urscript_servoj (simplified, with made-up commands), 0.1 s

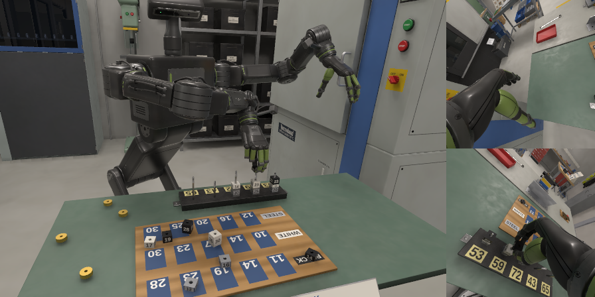R joints 88 -1 -99 105 59 -108 134, 395 55 119, 1 0 -100, 87 -49 1, 19, tips 14 28 124, 24 63 125, 6 62 125, -10 43 56, -22 42 51. L joints 93 65 -63 104 76 -89 36, 501 330 336, 0 0 -100, -100 0 0, 96, tips 15 12 123, 21 -106 124, 4 -106 125, -13 -107 122, -28 -104 102. Torso joints 355. Base. Camera 880 -625 480, -65 68 -34, 72 69 3
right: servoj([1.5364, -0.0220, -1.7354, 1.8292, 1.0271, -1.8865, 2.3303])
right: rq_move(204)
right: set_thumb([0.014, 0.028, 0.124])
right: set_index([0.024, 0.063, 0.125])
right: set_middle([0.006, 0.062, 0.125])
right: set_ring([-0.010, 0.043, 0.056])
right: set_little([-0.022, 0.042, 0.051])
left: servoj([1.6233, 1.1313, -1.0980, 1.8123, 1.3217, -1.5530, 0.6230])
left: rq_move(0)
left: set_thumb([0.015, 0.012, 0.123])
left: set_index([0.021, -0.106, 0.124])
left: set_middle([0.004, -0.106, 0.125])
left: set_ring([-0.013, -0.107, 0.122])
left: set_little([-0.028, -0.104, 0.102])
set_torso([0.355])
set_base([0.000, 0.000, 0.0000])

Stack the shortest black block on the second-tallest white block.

right: servoj([1.5454, -0.0195, -1.7720, 1.8331, 1.0178, -1.8409, 2.3218])
right: rq_move(244)
right: set_thumb([0.015, 0.043, 0.120])
right: set_index([0.023, 0.057, 0.124])
right: set_middle([0.006, 0.055, 0.122])
right: set_ring([-0.010, 0.044, 0.056])
right: set_little([-0.021, 0.042, 0.051])
left: servoj([1.6214, 1.1326, -1.0987, 1.8138, 1.3209, -1.5508, 0.6236])
set_base([0.000, 0.000, 0.0001])
